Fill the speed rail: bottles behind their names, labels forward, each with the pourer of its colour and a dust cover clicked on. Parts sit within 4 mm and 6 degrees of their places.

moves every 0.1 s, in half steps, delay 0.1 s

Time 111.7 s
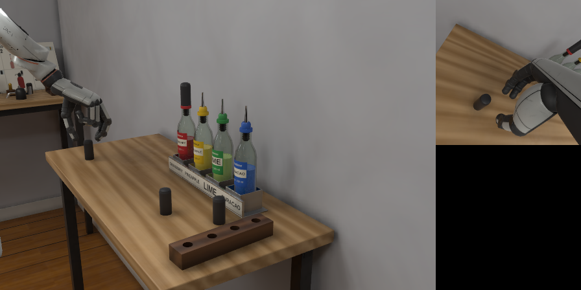C517 R394601606500600499598500521049t521531676i534601678m509602678r486557593l470556585e348486505

R487492538
R490492532
R493494518
hold
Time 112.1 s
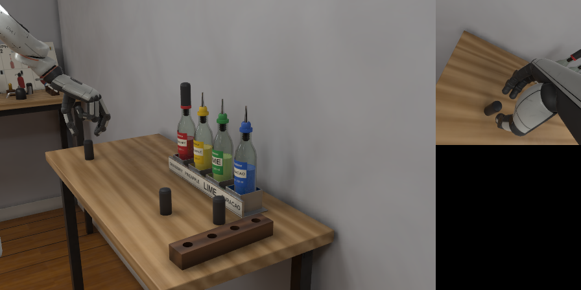C517 R391599615500600499598500521049t522531676i534601678m509601678r486557594l470556585e348488512

R500498497
hold
hold
hold
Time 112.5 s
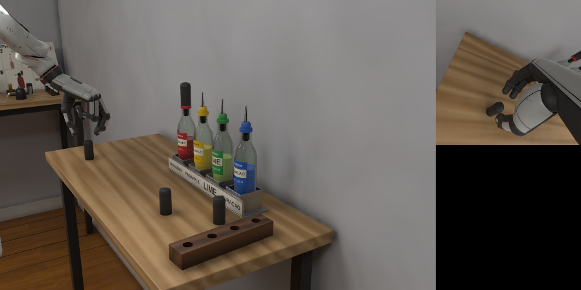C517 R391599615500600499598500521049t522531676i534601678m509601678r486557594l470556585e348488512

R499508499t500504500i500495500m500496500
R499520499
R499530499t500504500i500495500m500496500
R500534497t500503500i500495500m500496500
R500532497t500503500i500495500m500496500
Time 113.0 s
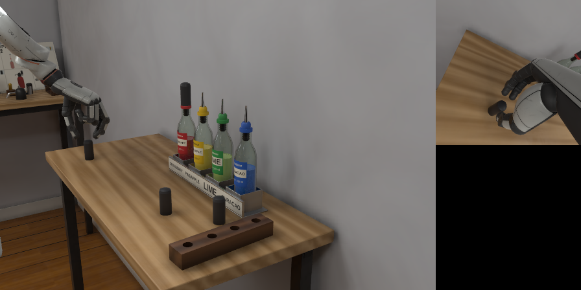C517 R391603616500600499598500521041t522535676i534597678m509597678r486557594l470556585e348489514

R500526497t500503500i500495500m500496500
R499518499t499503500i500495500m500496500
R500512497t499503500i500495500m500496500
R500504497t500504500i500495500m500496500
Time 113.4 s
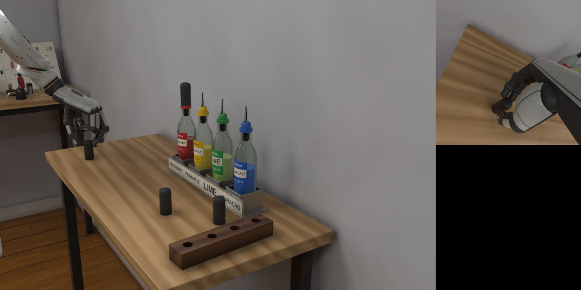C517 R391610616500600499598500521031t521539676i534590678m509592678r486557594l470556585e349491517

R500500497t500504500i500494500m500496500
Rt500504500i500494500m500496500
Rt500499500i500497500m500495500
R500500497t501506499i499496499m500498499l500500499
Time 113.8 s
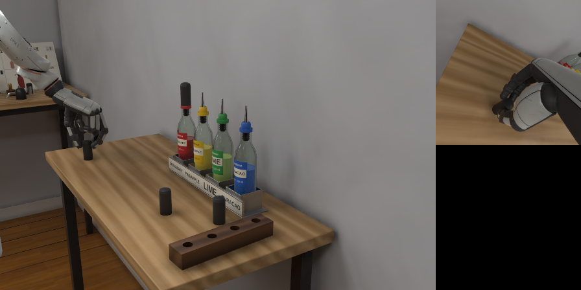C517 R391611616500600500598500521024t521541677i534584679m509588678r486557594l470556585e349491517

R500500497t502522494i498491496m500492496r500500497l500500497
Rt503535488i497485494m500488494r500500496l501500496
Ri497485494m499487494r500500496l501501496
R500494497t503533488i497483494m499485493r500500496l501501496
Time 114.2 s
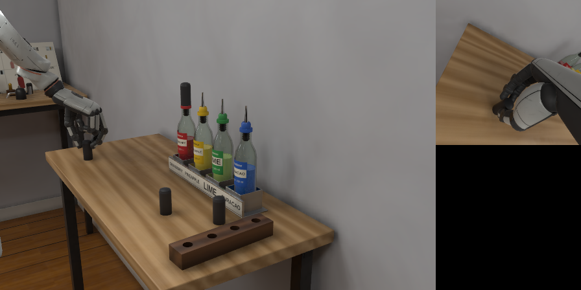C517 R391611616500600500598500521020t521544676i534583678m509587677r486557590l470556582e349491517

R500478497r500500496l501501496
R504458496t504533488i497482493m500484493r500501496
R518442487r500501496l500501497
R537434478
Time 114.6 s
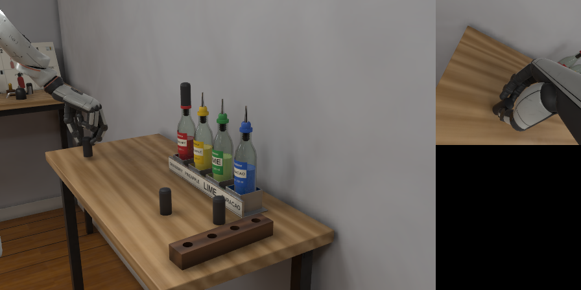C517 R392605615500600500598500521019t521544676i535583678m509587677r486557586l470557577e349489513

R557432466i496483494r500501496l500501497
R572436457
R580440452t504536486i495482493m499483492r499501497l500501497
R582440453t504537486r499502498
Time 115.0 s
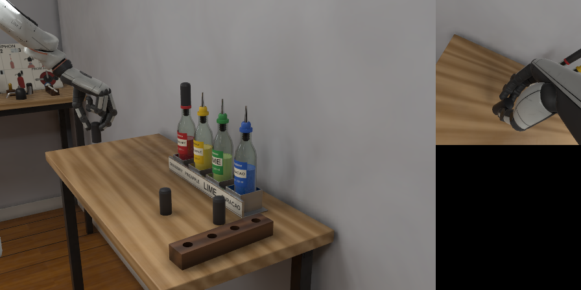C517 R403592609500600500598500521019t522544676i535583678m509587677r486558582l470558574e350486505

R581438454501502499500
R580440452i497481492r500502499
R580440452
R580438452
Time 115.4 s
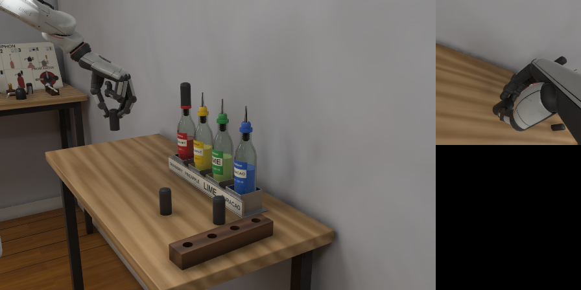C517 R423578598500600501598500520019t521544676i534583678m509587677r486560580l469559572e352483494

R580438452
R582440453
R580440452
R581438451
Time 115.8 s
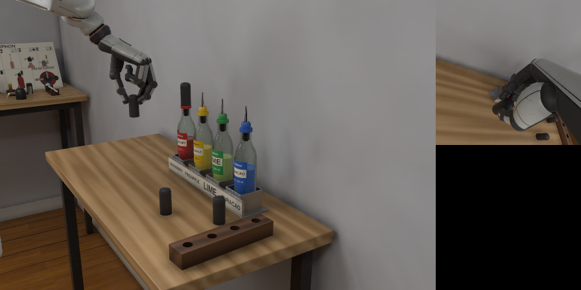C517 R439566589500600501598500520019t521544676i535582678m510587677r486561580l469559572e353482491

R580440452
R581440454
R580440452
R580438452
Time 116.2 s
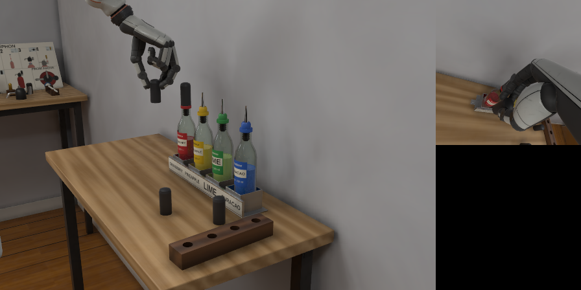C517 R460551578500600501598500520019t521544676i535582678m510587677r486561580l469559572e358483491

R580438452
R580440452
R574446455
R567456459
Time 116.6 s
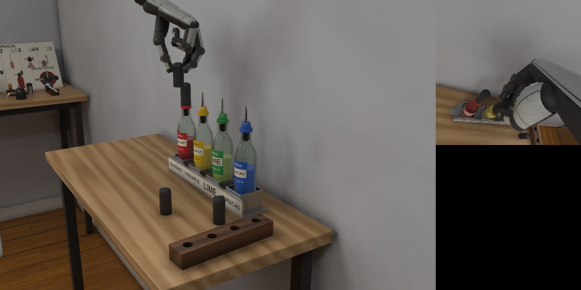C517 R477538568500600500598500520019t521544676i535582678m510587677r486561580l469559572e366485493

R557484466
R544514473
R521532485
R507532493503500497500
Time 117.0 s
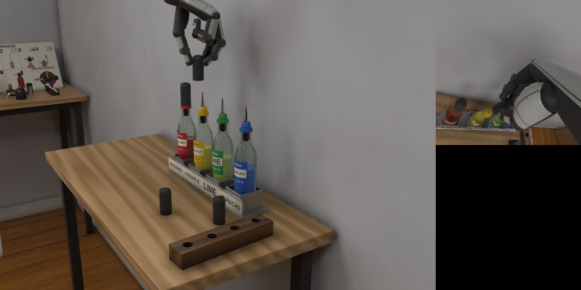C517 R488536562500600500598500520019t521544676i535582678m510587677r486561580l469559572e371487494

R499518496
Rt505537485i496482493
hold
hold
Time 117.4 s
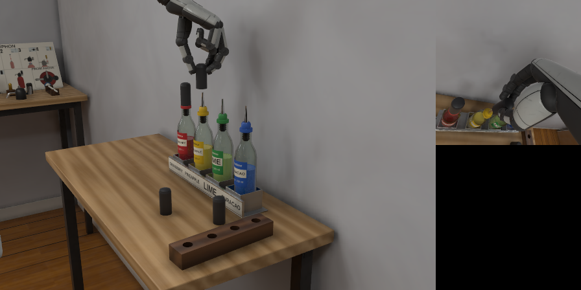C517 R489541562501600502598499520019t521544676i535582678m510587677r486561580l469559572e371487493

hold
hold
R501508501497500500500
R504518504
R504528504
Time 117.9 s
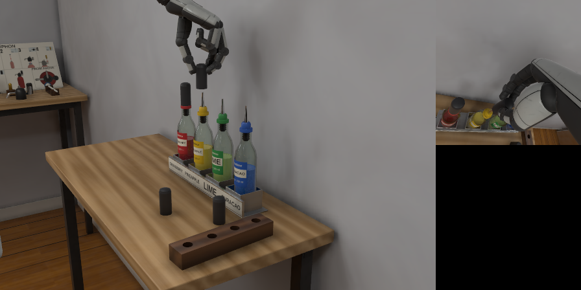C517 R490542562501600500598499520019t522545676i535582678m510587677r486561580l469559572e372487494

R500528500
R497530497
R497530497
R497528497
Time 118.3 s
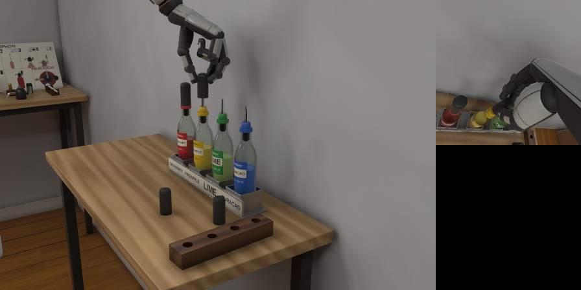C517 R490549563501600500598499520019t522545676i535582678m510587677r486561580l469559572e372487494

R499524499
R499522499t506536486m498482492
R499520499
R497518497
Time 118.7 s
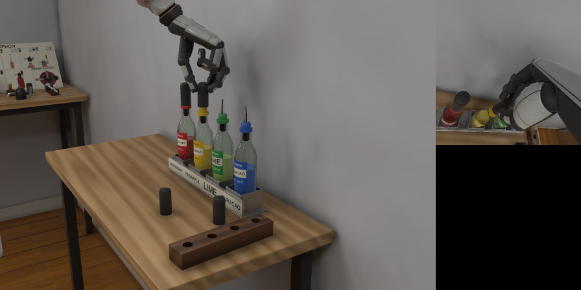C517 R490555563501600500598499520019t522545676i535583678m509587677r486561580l469559572e372487494

R497514497
R499514499
R499516499
R499524499
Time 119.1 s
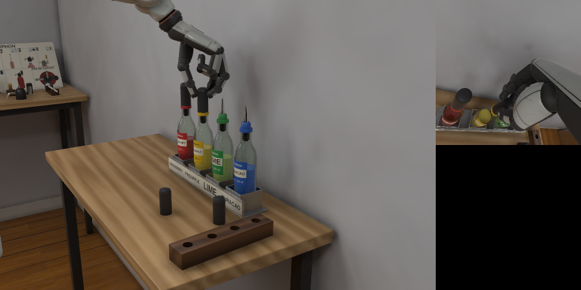C517 R490557563501600500598499520018t523544676i535583678m508586677r486561580l469559572e372487494

R499530496
R497530497t502536486m500484493
R499530499
hold
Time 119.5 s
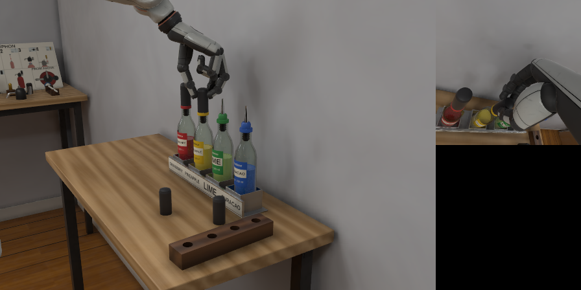C517 R490558562502600501598498521018t523544676i535583678m508586677r486561580l469559572e371487494

hold
R499518499
R499508499499500501500
R499500499
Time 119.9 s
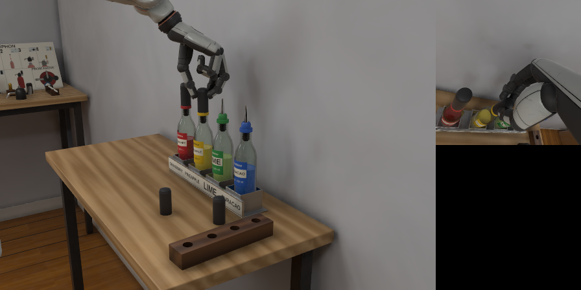C517 R490558562502600501598498520019t522544676i535582678m509586677r486561580l469559572e372487494

R499494499499500499500
hold
R499494499501500499500
hold
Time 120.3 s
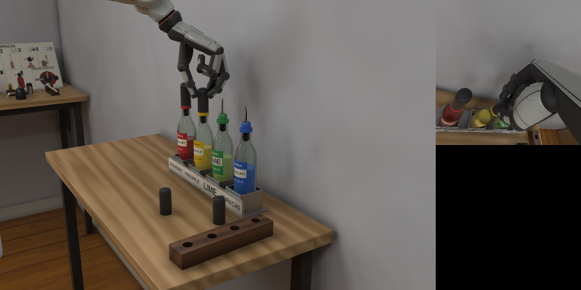C517 R490557563502600500598498520019t522544676i535582678m509586677r486561580l469559572e371487494

hold
R499496499t502528491i496486495m499487494
R499498499t501510497i499495498m500495498
Rt500499500i500501500m500501500
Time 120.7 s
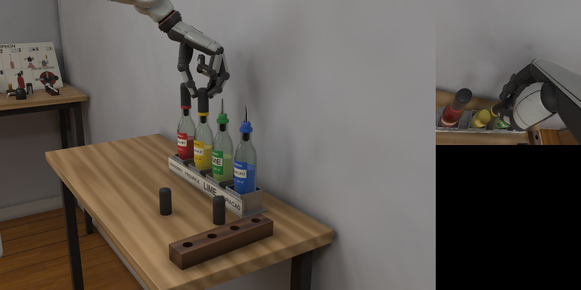C517 R490557563502600501598498520019t522544676i534583678m509586677r486561580l469559572e371487494

Rt500499500
Rt500499500i500501500m500502500
Rt500499500i500502500m500502500
Rt500495500i500507500m500506500r500499502l500499502
